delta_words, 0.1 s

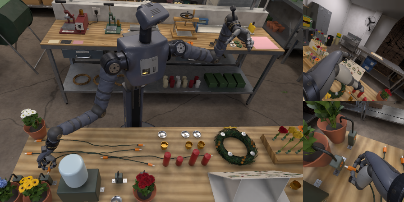R -489 1073 502, 30 86 -42, -95 28 -11, 3, tips 17 33 107, 18 58 109, 6 45 62, -10 43 56, -22 42 51. L 496 508 960, -46 40 -79, -80 20 56, 96, tips 15 12 123, 21 -106 124, 4 -106 125, -13 -107 122, -28 -104 102. Base. Camera 1114, 5 71 71, 100 -7 0

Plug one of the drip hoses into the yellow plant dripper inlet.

R near 8 tipaway 0 close 3t502511493i503486491m500500500r500500499l500500499 L right 0 B500500500
